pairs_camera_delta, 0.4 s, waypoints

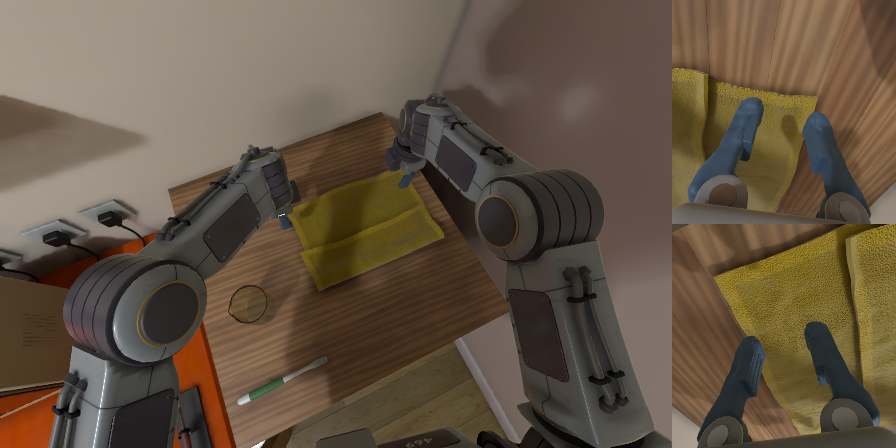R 147 -115 661, 0 38 93, 35 87 -35, 32. L -116 -21 624, 0 37 93, -35 -87 35, 32. Base. Camera 785, 0 -37 -93

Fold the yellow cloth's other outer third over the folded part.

R: position x=+1 y=-2 z=-1 rotation rx=+0.1 ry=+0.0 rz=+0.0 | L: position x=+0 y=-2 z=+0 | base forward=+50 left=-35 turn_left=+2.3
